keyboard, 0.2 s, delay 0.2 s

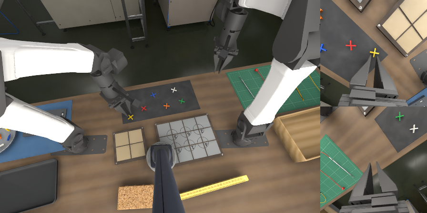R 223 472 394, -5 97 -22, -96 2 27, 15. L -128 547 245, 16 97 -17, -72 0 -69, 15. Camera 571, 0 89 45, 100 0 0

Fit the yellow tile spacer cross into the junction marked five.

L> f2 s1 k1
